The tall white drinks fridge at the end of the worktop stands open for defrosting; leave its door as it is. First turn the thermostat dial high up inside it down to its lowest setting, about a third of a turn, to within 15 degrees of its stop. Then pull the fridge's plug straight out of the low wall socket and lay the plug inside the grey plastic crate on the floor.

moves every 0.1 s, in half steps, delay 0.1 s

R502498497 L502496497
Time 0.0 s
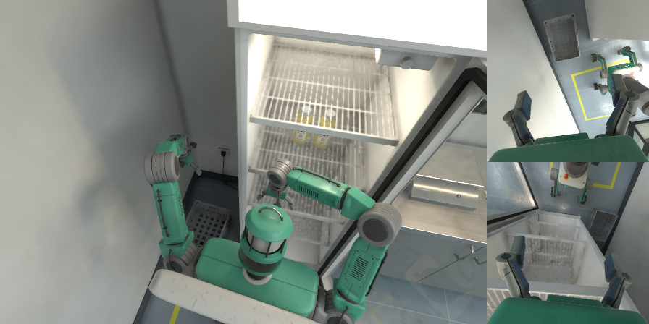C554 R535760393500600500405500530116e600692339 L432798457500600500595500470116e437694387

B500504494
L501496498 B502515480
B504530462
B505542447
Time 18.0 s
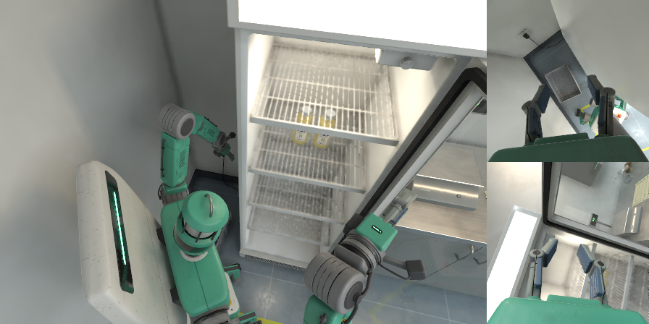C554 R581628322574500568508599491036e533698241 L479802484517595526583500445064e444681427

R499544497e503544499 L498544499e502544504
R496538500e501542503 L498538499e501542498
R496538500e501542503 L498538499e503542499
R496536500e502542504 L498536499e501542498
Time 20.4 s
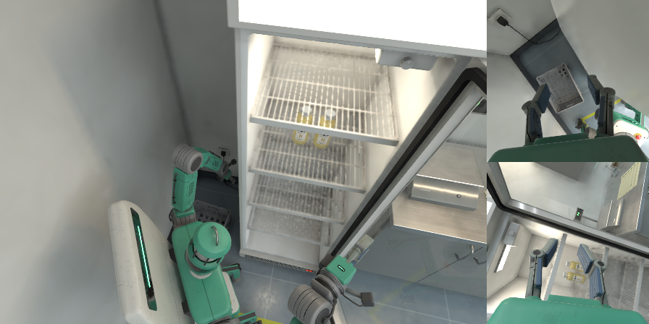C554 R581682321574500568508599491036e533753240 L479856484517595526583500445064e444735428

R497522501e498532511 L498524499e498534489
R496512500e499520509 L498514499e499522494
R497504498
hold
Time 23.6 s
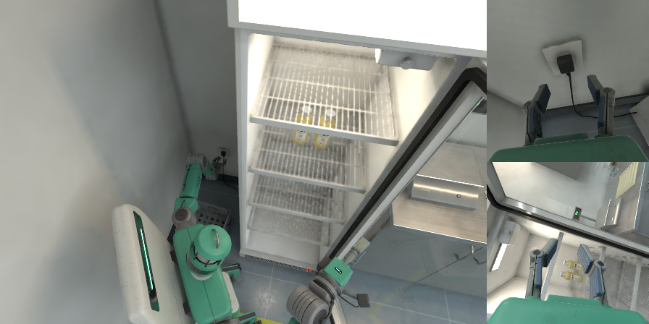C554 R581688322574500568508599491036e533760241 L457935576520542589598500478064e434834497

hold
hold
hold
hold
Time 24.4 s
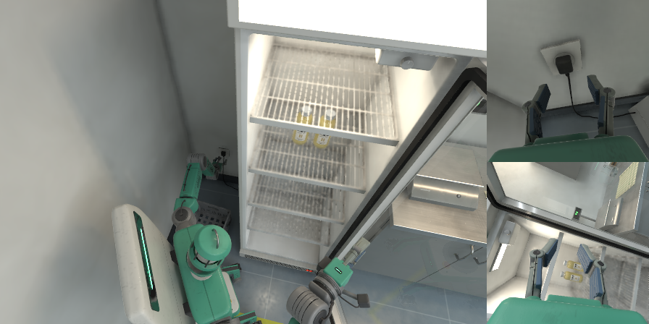C554 R581688322574500568508599491036e533760241 L458935576520542588598500478064e435834497

hold
L502502515
L504506535
L507510549
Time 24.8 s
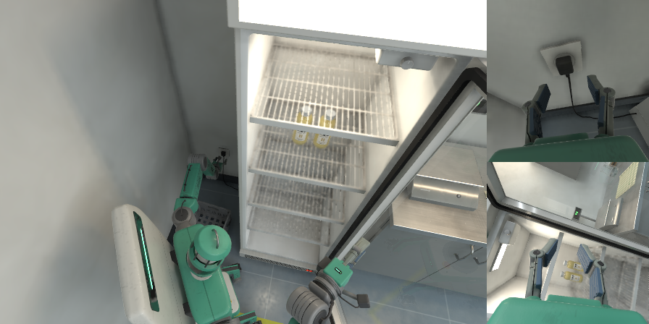C554 R581688322574500568508599491036e533760241 L458935577520542588598500478064e435835497

L506510551
L506508546
L505504541
L506500532
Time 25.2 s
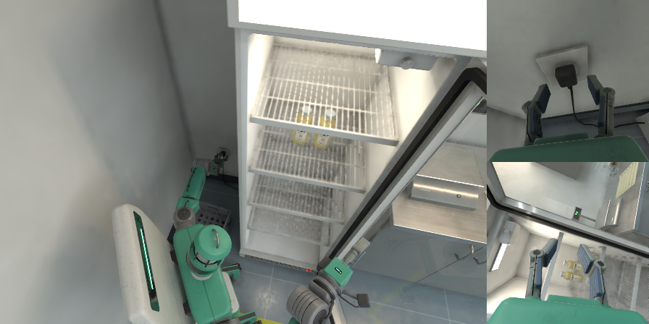C554 R581688322574500568508599491036e533760241 L460938589520542588598500478064e440843495

L506498525
L505496515
L502496508
hold
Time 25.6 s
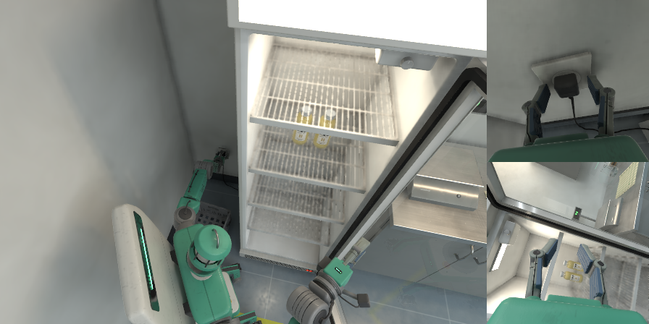C554 R581688322574500568508599491036e533760241 L461939594520542588598500478064e443849494

hold
hold
L498494499500500500460
L498494499500500500460
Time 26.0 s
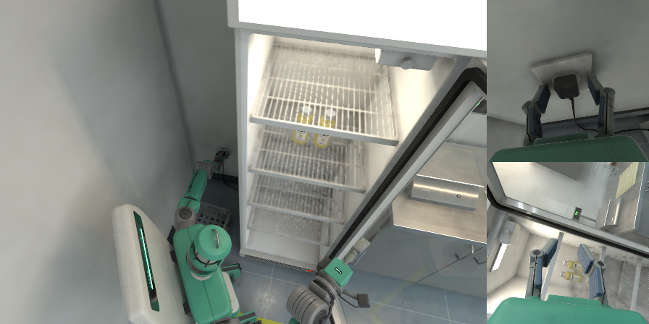C554 R581688322574500568508599491036e533760241 L461939594520542588598500478064e443850494

L500494500500500500460
hold
L499496497500500500460
L499494497500500500460
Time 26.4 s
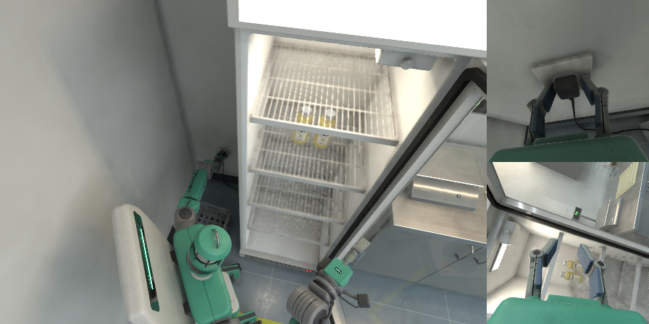C554 R581688322574500568508599491036e533760241 L461939595520542588598500478036e443850494

L501494498500500500490
L501494498500500500490
L500494496500500500490
L500494493
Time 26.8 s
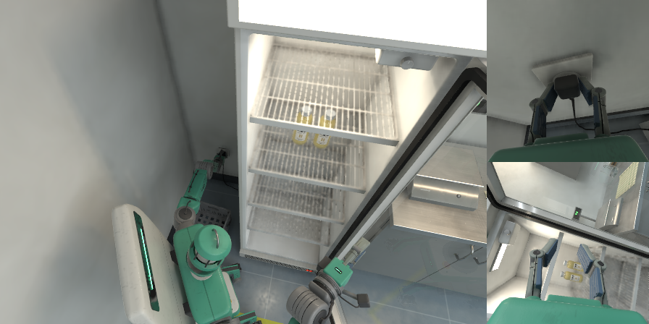C554 R581688322574500568508599491036e533760241 L461939595520542588598500478036e443850494

L499494490
L499494483
L496494476
L494494468
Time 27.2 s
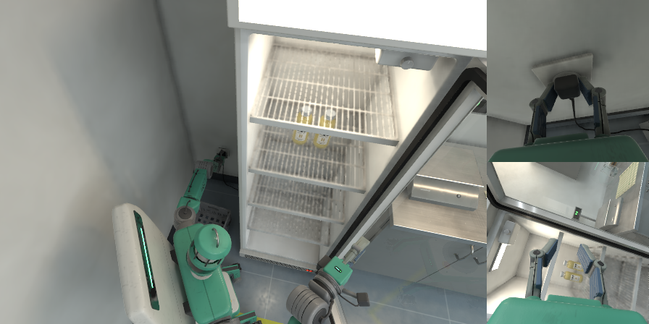C554 R581688323574500568508599491036e533760241 L461939595520542588598500478036e443849494

L494494461
L492494457
L494494465
L494494472
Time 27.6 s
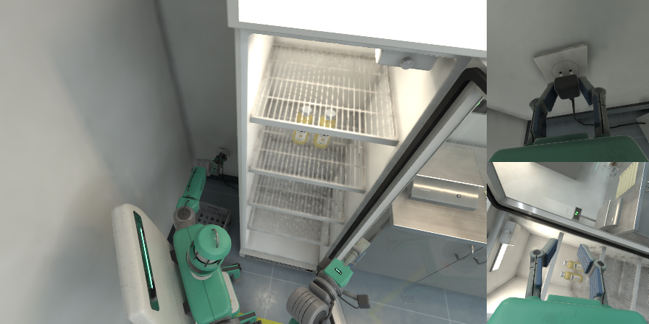C554 R581688321574500568508599491036e533760240 L460939588520542588598500478036e441844495

L492496471
L492498471
L495496473
L496494483
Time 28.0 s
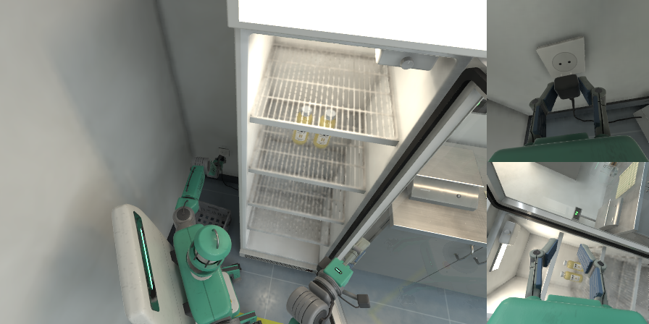C554 R581688322574500568508599491036e533760241 L458939582520543588598500478036e439841496

L497494493
hold
hold
L495508471493492493500
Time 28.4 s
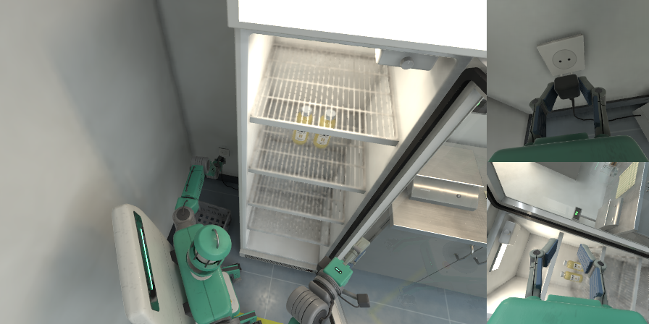C554 R581688322574500568508599491036e533760241 L458939581520543588598500478036e438840496

L487522438484482485500
L482534406473474478500e465480504
L480542390468470472500e460484503
L477548379466466471500e460488500
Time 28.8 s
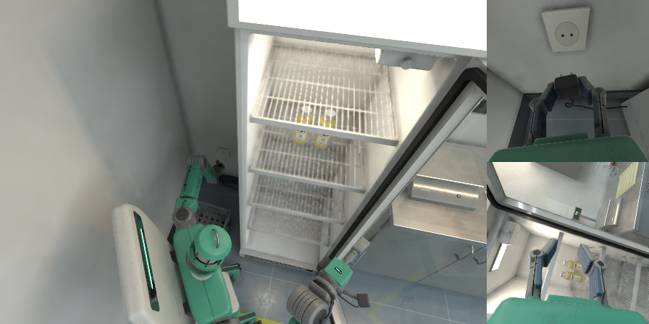C554 R581688322574500568508599491036e533760241 L455945567513553584599487493036e435837497

L478550377464466470500
L477548379464466470500
L476550378464466470500
L474550377464466470500
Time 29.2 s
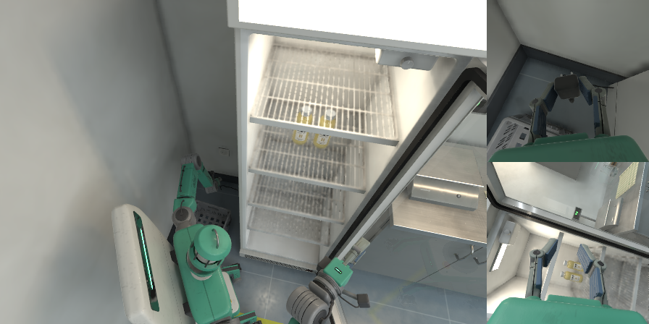C554 R581688322574500568508599491036e533760241 L450956542507571570592469523036e426835497

L471550377464466470500
L468550378464466470500
L463548382464466470500
L455548384464466470500
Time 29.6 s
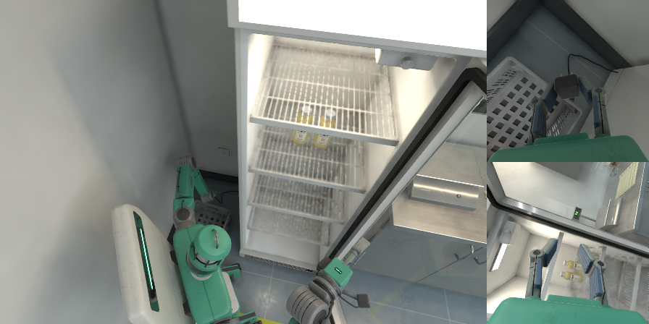C554 R581688322574500568508599491036e533760241 L444966520507583555578461549036e419839496

L451546384464466470500
L450546385464468470500
L452544389466468471500
L458536409472474477500
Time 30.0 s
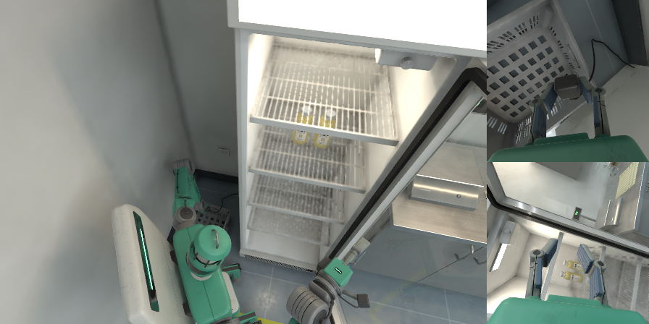C554 R581688322574500568508599491036e533759241 L433978493516593532551464578036e413844494

L471526434479482484500
L484512462488490490500
L492504483493494496500
L498498496498498499500
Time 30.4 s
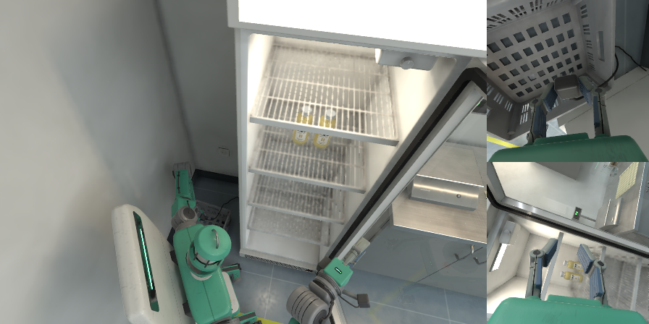C554 R581688322574500568508599491036e533759241 L427983481522595522538471588036e412850493

hold
hold
L500526500
L500556500
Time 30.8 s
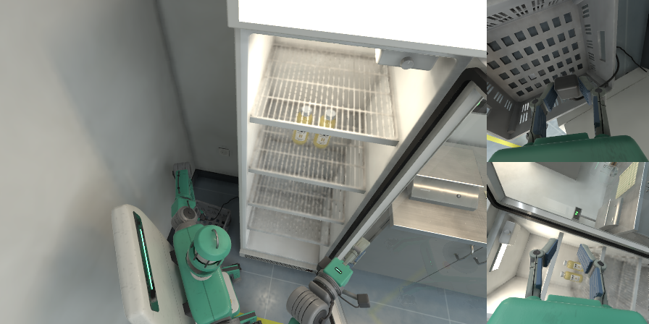C554 R581688322574500568508599491036e533759241 L427983481522595522537471588036e412850493

L502582497
L499590497
L499596497500500500500
L500596500
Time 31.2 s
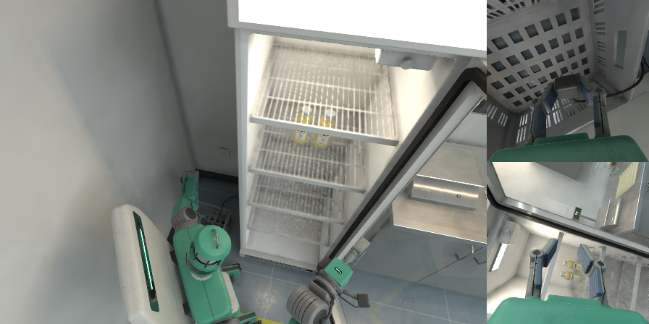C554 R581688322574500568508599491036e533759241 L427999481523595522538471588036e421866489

L500596500
L498592499
L499578497
L500562500
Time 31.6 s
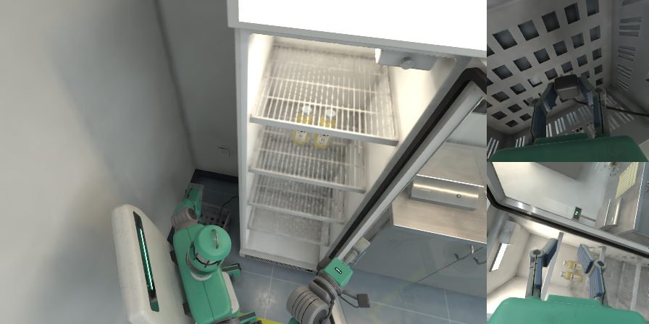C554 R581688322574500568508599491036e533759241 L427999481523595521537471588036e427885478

L500544500
L500528500
L500516500
L499510502
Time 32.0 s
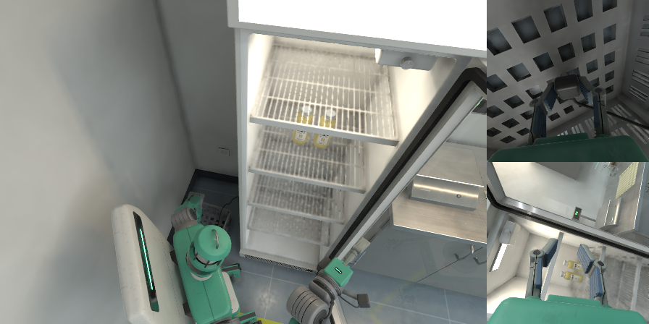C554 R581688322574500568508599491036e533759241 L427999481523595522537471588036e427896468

hold
hold
hold
hold
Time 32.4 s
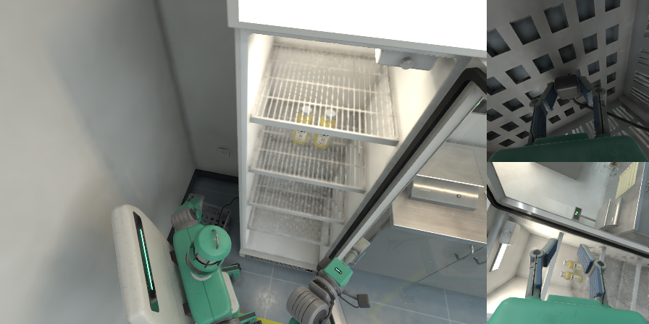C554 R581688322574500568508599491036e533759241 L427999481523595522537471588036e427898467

hold
hold
L502498501
hold
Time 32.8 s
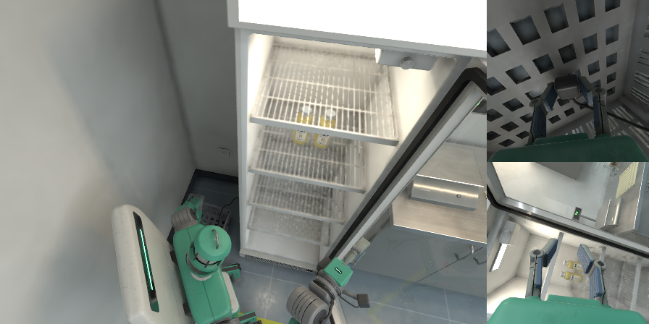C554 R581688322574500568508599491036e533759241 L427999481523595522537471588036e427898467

L500500500
hold
hold
L500498500
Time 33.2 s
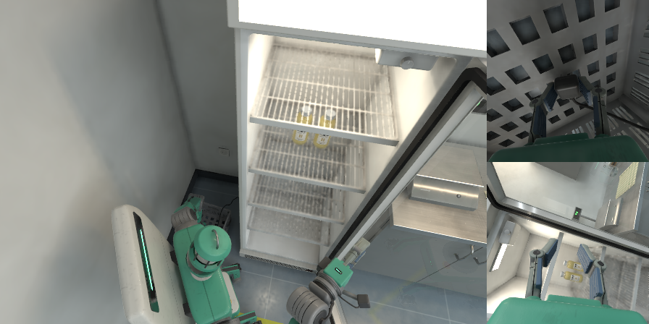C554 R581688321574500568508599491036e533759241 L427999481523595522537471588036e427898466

hold
hold
hold
L500498500500500500528
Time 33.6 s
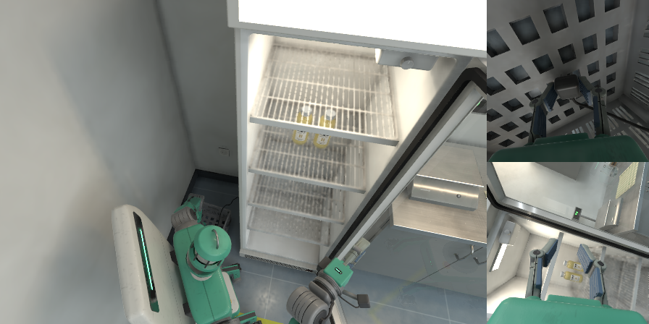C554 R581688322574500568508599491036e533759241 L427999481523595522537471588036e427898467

hold
hold
hold
hold
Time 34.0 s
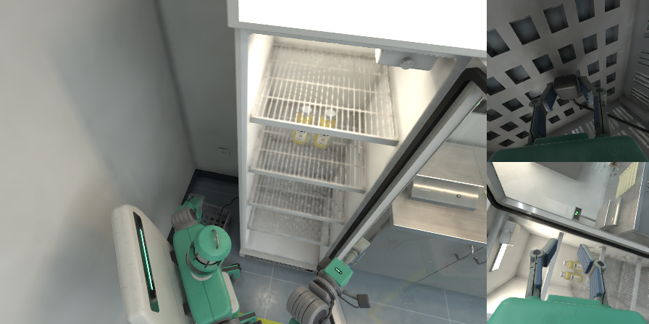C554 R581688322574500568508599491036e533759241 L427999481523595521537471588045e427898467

hold
L500496500
L500488500
L500478500
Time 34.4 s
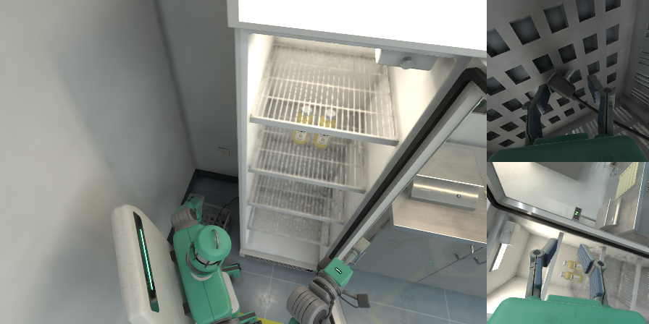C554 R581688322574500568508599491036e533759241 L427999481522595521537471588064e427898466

L499460502
L500440500
L501414503
L500398500
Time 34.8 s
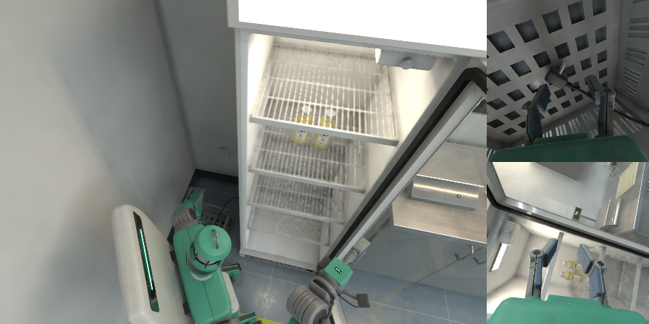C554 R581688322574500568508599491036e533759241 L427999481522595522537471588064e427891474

L500386500
L500384500
L500384500
L500388500
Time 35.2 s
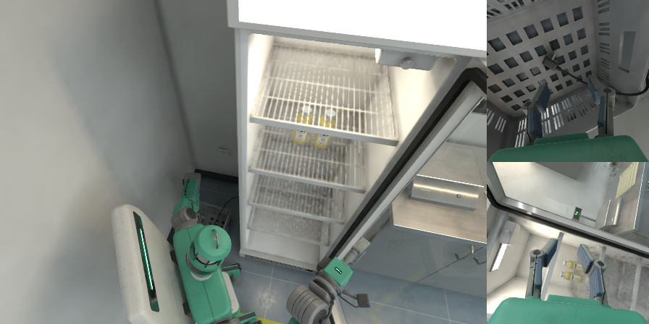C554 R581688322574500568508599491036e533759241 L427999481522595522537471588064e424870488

L501404498
L501424498
L501454498
hold
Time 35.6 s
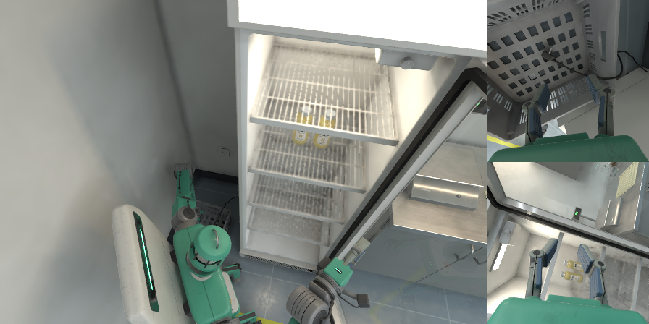C554 R581688322574500568508599491036e533759241 L427984481522595522537471588064e413851493

hold
hold
hold
hold
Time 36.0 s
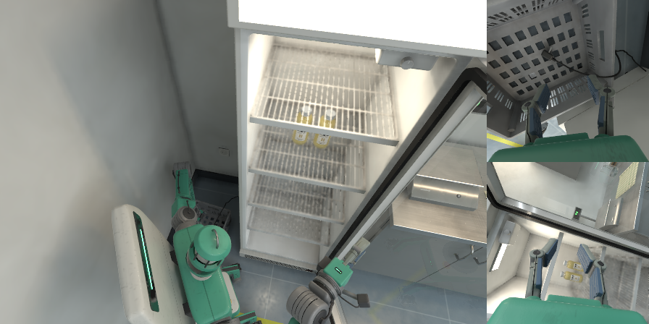C554 R581688322574500568508599491036e533759241 L427982481522595521537471588064e412849493

hold
hold
hold
hold
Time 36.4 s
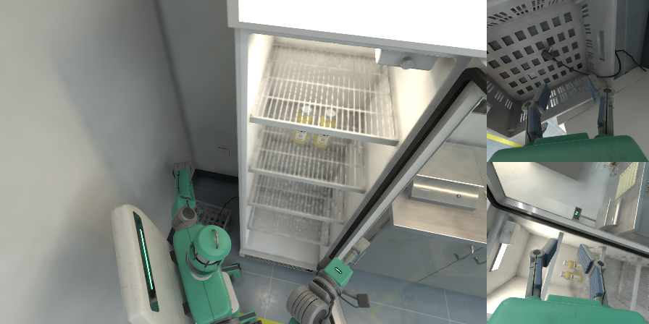C554 R581688322574500568508599491036e533759241 L427982481522595521537471588064e412849493

hold
hold
hold
hold
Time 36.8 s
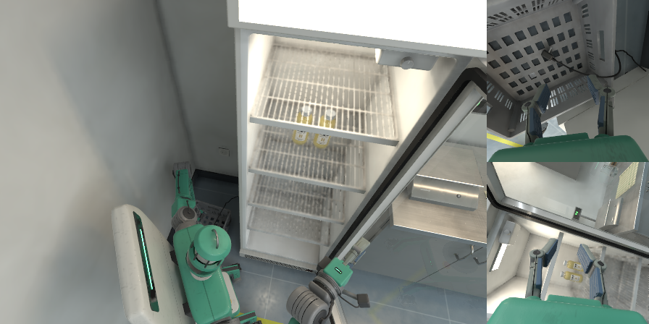C554 R581688322574500568508599491036e533759241 L427982481522595521537471588064e412849493

hold
hold
hold
hold
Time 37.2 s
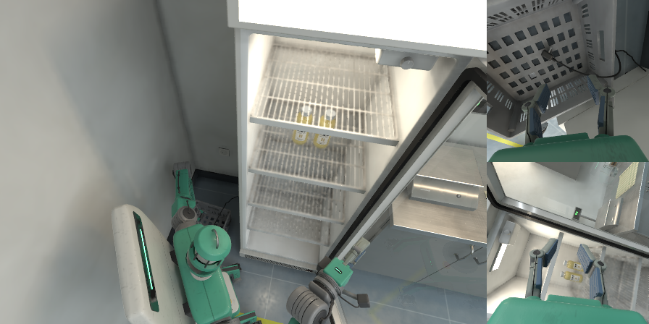C554 R581688322574500568508599491036e533759241 L427982481522595521537471588064e412849493

done
